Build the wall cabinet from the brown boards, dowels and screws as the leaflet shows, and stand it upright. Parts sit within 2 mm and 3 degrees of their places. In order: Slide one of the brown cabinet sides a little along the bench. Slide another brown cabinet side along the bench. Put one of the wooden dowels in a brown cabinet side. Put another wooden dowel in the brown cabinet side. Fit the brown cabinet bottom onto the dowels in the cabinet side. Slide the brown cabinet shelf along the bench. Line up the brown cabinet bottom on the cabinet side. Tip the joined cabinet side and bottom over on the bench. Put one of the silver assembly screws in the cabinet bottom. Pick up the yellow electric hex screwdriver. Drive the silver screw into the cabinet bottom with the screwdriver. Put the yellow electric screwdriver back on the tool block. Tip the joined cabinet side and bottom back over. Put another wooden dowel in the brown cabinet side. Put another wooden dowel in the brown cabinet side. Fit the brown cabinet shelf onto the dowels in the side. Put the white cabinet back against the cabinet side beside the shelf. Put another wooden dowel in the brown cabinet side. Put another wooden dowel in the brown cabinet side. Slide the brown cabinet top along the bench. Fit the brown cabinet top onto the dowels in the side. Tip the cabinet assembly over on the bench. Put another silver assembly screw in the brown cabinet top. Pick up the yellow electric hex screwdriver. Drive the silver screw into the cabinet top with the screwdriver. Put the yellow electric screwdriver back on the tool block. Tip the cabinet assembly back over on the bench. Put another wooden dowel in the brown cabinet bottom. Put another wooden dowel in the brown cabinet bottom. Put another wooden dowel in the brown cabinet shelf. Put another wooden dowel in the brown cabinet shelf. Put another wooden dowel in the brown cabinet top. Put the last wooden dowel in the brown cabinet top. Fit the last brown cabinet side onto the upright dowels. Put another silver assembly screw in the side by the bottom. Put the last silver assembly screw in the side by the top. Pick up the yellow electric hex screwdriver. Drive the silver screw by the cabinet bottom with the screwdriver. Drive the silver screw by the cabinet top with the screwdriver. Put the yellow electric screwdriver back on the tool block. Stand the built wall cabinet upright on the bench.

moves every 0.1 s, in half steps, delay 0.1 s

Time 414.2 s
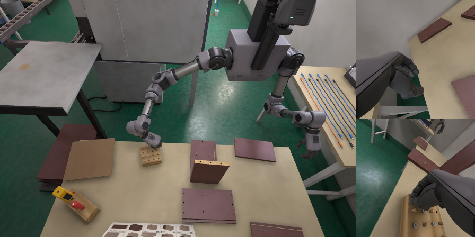C553 R473756394500600501599500484000t515540624i521555625m505554625r488542558l473539553e481681463 L689731372499600501494499600036t515479625i523428625m505428625r487427621l466427609e675730460

R503466500
R521464497
R545466493500502500500
R573480491500504500500
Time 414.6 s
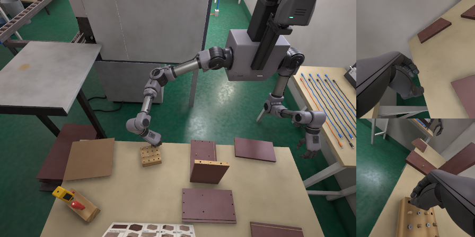C553 R476749394500600500599500484000t515540624i521555625m505554625r488542558l473539553e477671465 L689731372499600501494499600036t515479625i523428625m505428625r487427621l466427609e675730460

R591496488498506499500
R601506485498506499500t500507497i500496499m500496498r500501499l500501499
R601506485498506499500t500508497
R599506484500506497500t500507498r500501499l500501499
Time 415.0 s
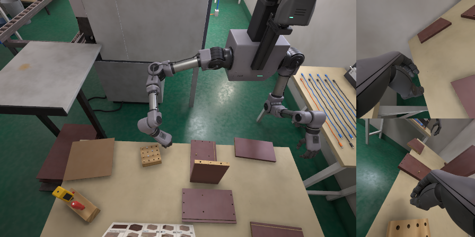C553 R496748391499600500598501480000t515541624i521555625m505554625r488542557l472540552e476670467 L689731372499600501494499600036t515479625i523428625m505428625r487427621l466427609e675730460

R597506484501506498500t500505498
R599506484500506500500m500497498
R602506484t500505498r500500501
R599506484498504499500i500497499m500497499
